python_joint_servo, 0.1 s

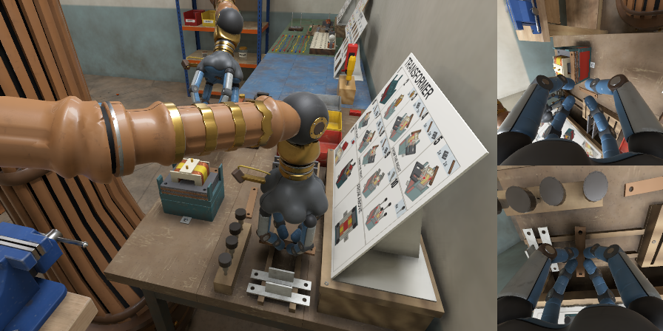R joints 35 67 -97 83 68 -80 6, 730 -153 55, 0 0 -100, 71 70 0, 19, tips 0 -18 178, 20 3 178, 3 20 178, -18 -3 178. L joints 77 74 -118 135 82 -42 12, 447 104 185, 6 -70 -71, -75 44 -50, 35, tips 0 27 179, 28 0 179, 0 -28 179, -27 0 179. Torso joints 472. Base. Camera 788 -573 542, -27 77 -58, 95 32 0
right.servo_j([0.611, 1.176, -1.695, 1.441, 1.189, -1.404, 0.107])
right.gripper.move(0.019)
right.move_thumb(0.000, -0.018, 0.178)
right.move_index(0.020, 0.003, 0.178)
right.move_middle(0.003, 0.020, 0.178)
right.move_ring(-0.018, -0.003, 0.178)
left.servo_j([1.349, 1.299, -2.051, 2.352, 1.430, -0.736, 0.212])
left.gripper.move(0.035)
left.move_thumb(0.000, 0.027, 0.179)
left.move_index(0.028, 0.000, 0.179)
left.move_middle(0.000, -0.028, 0.179)
left.move_ring(-0.027, 0.000, 0.179)
torso.move(0.472)
base.move(0.000, 0.000, 0.000)

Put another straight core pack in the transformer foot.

right.servo_j([0.624, 1.178, -1.688, 1.461, 1.195, -1.408, 0.109])
right.gripper.move(0.004)
right.move_thumb(0.000, -0.015, 0.176)
right.move_index(0.013, 0.000, 0.175)
right.move_middle(0.000, 0.014, 0.175)
right.move_ring(-0.012, 0.000, 0.175)
left.servo_j([1.350, 1.299, -2.052, 2.352, 1.429, -0.736, 0.212])
left.move_thumb(0.000, 0.027, 0.178)
